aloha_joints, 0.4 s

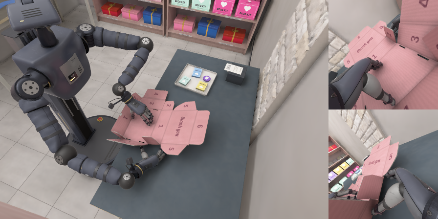R joints 40 26 -25 54 113 -69 -10, 616 -141 47, -33 89 -30, 93 36 2, 96, tips 14 -12 123, 20 105 124, 4 107 125, -12 108 121, -28 103 103. L joints 81 22 -110 118 23 -79 103, 481 -1 21, 17 -4 -98, -97 16 -18, 96, tips 15 12 123, 21 -106 124, 3 -107 125, -13 -107 122, -28 -104 102. Torso joints 640. Base. Camera 834 -561 987, -21 57 -80, 93 36 1
[1.419, 0.390, -1.916, 2.053, 0.403, -1.372, 1.790, 1.00, 0.015, 0.012, 0.123, 0.021, -0.106, 0.124, 0.003, -0.107, 0.125, -0.013, -0.107, 0.122, -0.028, -0.104, 0.102, 0.695, 0.453, -0.443, 0.942, 1.967, -1.205, -0.175, 1.00, 0.014, -0.012, 0.123, 0.020, 0.105, 0.124, 0.004, 0.107, 0.125, -0.012, 0.108, 0.121, -0.028, 0.103, 0.103, 0.640, 0.000, 0.000, 0.000]

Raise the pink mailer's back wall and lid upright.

[1.456, 0.394, -1.852, 1.916, 0.766, -1.224, 1.609, 1.00, 0.017, 0.010, 0.124, 0.021, -0.106, 0.124, 0.005, -0.105, 0.126, -0.013, -0.107, 0.122, -0.028, -0.104, 0.102, 0.689, 0.485, -0.447, 1.009, 1.983, -1.247, -0.122, 1.00, 0.015, -0.012, 0.123, 0.022, 0.107, 0.123, 0.004, 0.107, 0.125, -0.012, 0.108, 0.121, -0.028, 0.105, 0.102, 0.640, 0.000, 0.000, 0.000]
